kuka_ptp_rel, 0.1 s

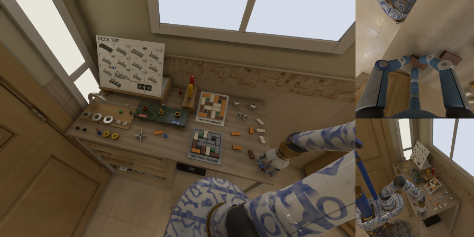R joints 53 34 25 127 -33 26 -11, 364 -187 24, -1 1 -100, 99 16 -1, 25, tips 0 -21 147, 18 10 147, -18 10 147. Torso joints 585. Base. Camera 12 170 751, 58 15 -80, 25 -97 0

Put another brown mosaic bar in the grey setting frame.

GRIP(6.0)
SET_thumb({thumb_x 0.0, thumb_y 1.2, thumb_z 0.0})
SET_index({index_x -1.1, index_y -0.6, index_z 0.1})
SET_middle({middle_x 1.9, middle_y -0.5, middle_z 0.0})
